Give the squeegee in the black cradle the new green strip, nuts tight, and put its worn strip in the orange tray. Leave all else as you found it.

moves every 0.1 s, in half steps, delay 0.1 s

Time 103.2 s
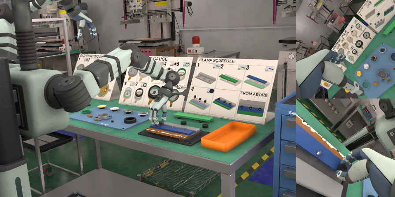C514 R507614604500600500430500429017t515524604i520553604m505555605r492534552e480537583 L430520654500600500436500423081t513510603i518411604m503411605r489410602e352490620

R498498499498384499500t499521492r500500498
R498498499500382500500t498520493i499494498m499491496r500500498
R496498499500382500500t498518494i499495499r500501498
R496498499500382500500t498517495
R496498499500382500500t497516495m500492497r500501499e468444474
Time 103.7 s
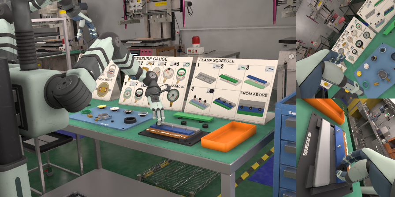C514 R507614605501600500529500404017t515524604i520554605m505555605r492534549e462525589 L429520655500600500436500423081t513510603i518411604m503411605r489410602e352490620

R494498498500382500500r500501499e497446460
R496498499500382500500t496514495i500496498m500493497
R496498499500382500500t496514496r500501499e500450454
R497498497501382498500
R497498497502384499500t499519494i499493498m500490496
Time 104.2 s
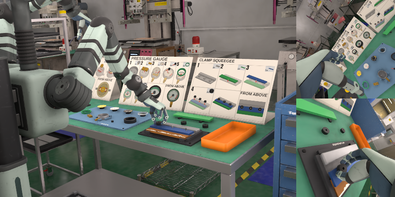C514 R506613605500600500598500482018t513524604i520554604m504556605r492536547e457510579 L429520655500600500436500423081t513510603i518411604m503411605r489410602e352490620

R497498497502392501500t500521493i498492498m500488496
R497498497500398500500i498491498
R497500497500402500500m500487495
R497500497502404501500t499519493
R499500496502404501500t499516494i499493498m501489496
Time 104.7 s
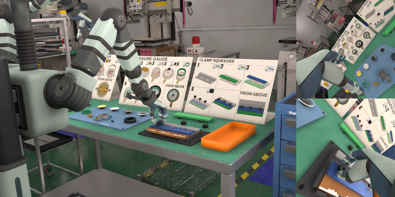C514 R506613605500600499571500570017t513525604i520554605m504556605r492536547e471503560 L429520654500600500436500423081t513510603i518411604m503411605r489410602e352490620

R499500496502404501500t499514495i499494498m501490496
R499500498500398500500t499513496i500495499m501491497
R499500498500388500500t499513496m500490496
R499500498502382501500
R499500498502382501500t500513496i499497499
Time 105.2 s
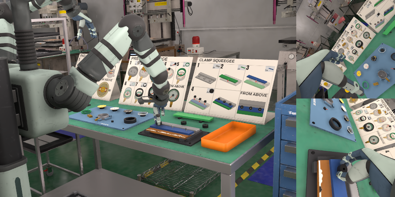C514 R506613605500600500483500599018t512524604i520553605m506556605r492536547e488510544 L429520654500600500436500423081t513510603i518411604m503411605r489410602e352490620

R501498498500382500500m499491497
R500498500500382500500m499492497
R498500499500382500500t501514496m500491497
R498500499501382498500t501515496i499496499
R498498499499384498500t501516496i499495499m500490497
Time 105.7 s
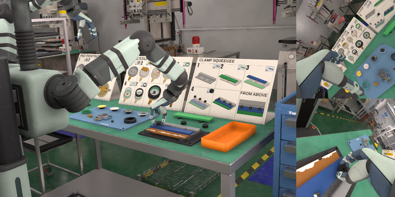C514 R506613604500600500405500530018t512524604i520553605m505556605r492536547e495524555 L430520654500600500436500423081t513510603i518411604m503411605r489410602e352490620

R498498501498384499500
R498500501498382499500i500496499m500491497
R498500501500384500500t500513496i500498499m500493497
R498500501500390500500t499509497i500499499m500495498e446520574
R498500501499402498500t499507498i499500500m500496499
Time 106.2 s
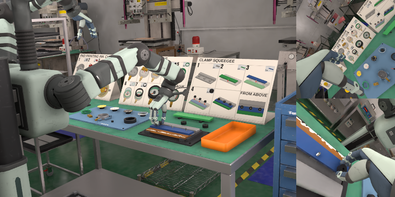C514 R507613605500600501429500430018t513523605i520553605m505555605r492536547e490536573 L430520654500600500436500423081t513510603i518411604m503411605r489410602e352490620

R496500499499412498500m500495498
R496498499500444500500t499512497i499497500m500493498
R496498499500478500500t500515496i500495499m500492497
hold
Rt499512497m500493498
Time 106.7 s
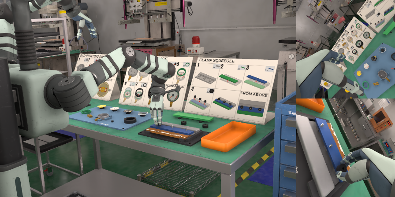C514 R507613605501600500475501403019t514523604i520554605m505556605r492536547e476538588 L429520655500600500436500423081t513510603i518411604m503411605r489410602e352490620

R497500497500502500500t499507498i499498499m500495498
Rt499503500i500499500m500498500
Rt500501500i500501500m500501500
R498498499500502500500t500500499
R498500499500504500500t500500499i500501500m500501500e501492496
